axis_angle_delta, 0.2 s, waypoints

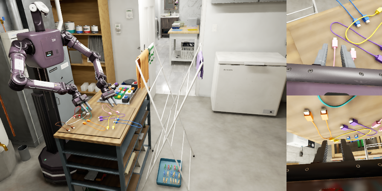R 534 -115 98, 72 -8 -69, 11 99 0, 29. L 636 78 70, 69 -23 -68, -32 -95 0, 29. Base. Camera 1522 -1137 848, -41 80 -43, 90 44 -4

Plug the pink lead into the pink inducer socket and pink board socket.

right position: 0.0 0.0 0.1
left position: 2.0 -1.1 -3.4; rotation: -0.97 0.22 -0.01 0.1
base: 0.0 0.0 0.0
